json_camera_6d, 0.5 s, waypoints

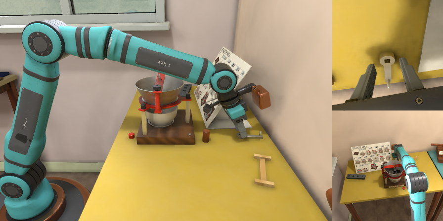R 275 74 819, 42 81 42, -8 -43 90, 42. Base. Camera 455, -2 -90 -43
{"arm": {"position": [0.275, 0.074, 0.819], "rotation": [-0.904, 0.411, 0.118, -0.075, -0.426, 0.902], "gripper": 0.042}, "base": [0.000, 0.000, 0.000]}

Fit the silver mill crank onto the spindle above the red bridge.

{"arm": {"position": [0.275, 0.086, 0.824], "rotation": [-0.904, 0.411, 0.118, -0.076, -0.426, 0.902], "gripper": 0.042}, "base": [0.000, 0.000, 0.000]}
